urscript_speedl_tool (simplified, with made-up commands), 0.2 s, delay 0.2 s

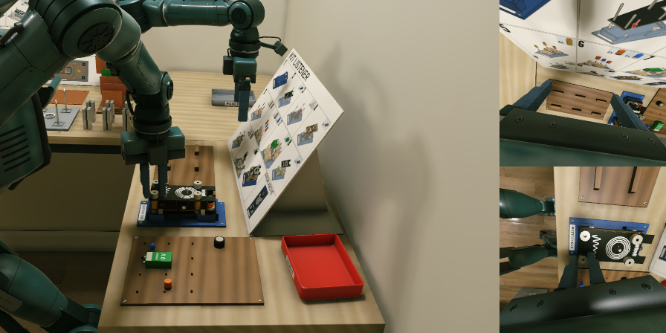R -150 518 878, 1 100 1, 92 -1 38, 19. L 9 429 1128, 0 100 0, 9 0 -100, 110. Base. Camera 584, 3 46 89, 100 -7 0

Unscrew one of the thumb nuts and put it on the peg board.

right: speedl(in_tool([0.000, 0.000, 0.001, -0.02, 0.02, -2.25]), a=5)
right: rq_move(255)
left: speedl(in_tool([0.000, 0.000, 0.000, 0.00, 0.00, 0.00]), a=5)
left: rq_move(0)
set_base([0.000, 0.000, 0.00])
